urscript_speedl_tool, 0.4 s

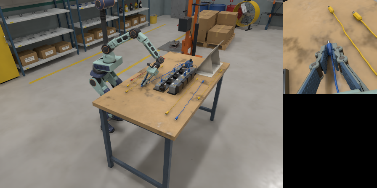R 0 921 1653, -58 57 -58, -71 0 71, 13. Base. Camera 944, -1 53 85, 100 2 0

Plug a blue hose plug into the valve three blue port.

speedl(in_tool([0.069, 0.005, -0.086, -0.23, -0.34, 0.20]), a=5)
rq_move(255)
set_base([0.000, 0.000, 0.000])
